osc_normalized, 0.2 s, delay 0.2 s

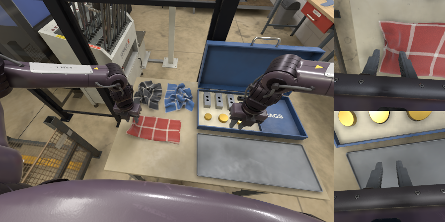R 435 -247 132, 0 0 -100, -6 -100 0, 26. L 458 225 44, 0 0 -100, -5 -100 0, 36. Base. Head 7 56. Camera 127 8 647, 56 7 -83, 12 -99 0

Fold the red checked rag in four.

[0.000, 0.000, 0.000, 0.000, 0.000, 0.000, 0.53, 0.001, -0.001, -0.038, -0.007, 0.000, -0.007, 0.34, 0.000, 0.000, 0.000, 0.000, 0.000]
